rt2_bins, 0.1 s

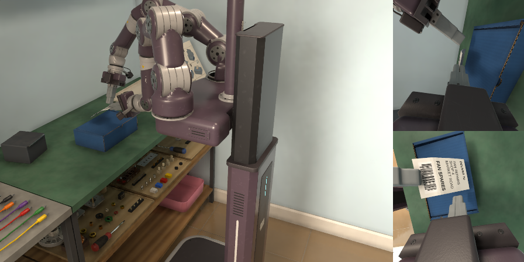R 536 -66 136, -1 43 -90, 100 0 0, 0. L 462 -1 149, 94 -14 -32, -32 -1 -95, 0. Base. Camera -491 1090 731, 41 -80 -44, -89 -46 0

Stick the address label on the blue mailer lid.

0 129 134 126 128 128 128 255 127 129 120 128 128 128 255 128 128 128
